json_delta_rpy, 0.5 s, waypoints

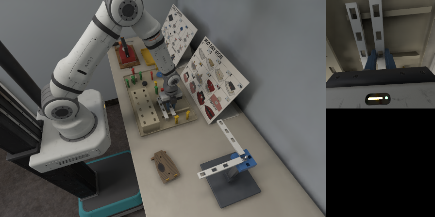R 509 61 45, -1 0 -100, 100 1 -1, 19. Base. Camera 306 -519 811, 16 60 -78, 95 -31 -4

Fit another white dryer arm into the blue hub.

{"arm": {"position": {"x": 9.6, "y": -40.5, "z": 90.9}, "rotation": {"roll": -0.2, "pitch": 0.1, "yaw": -15.3}, "grip": 0.00}, "base": {"forward": -0.1, "left": 0.0, "turn_left": 0.0}}
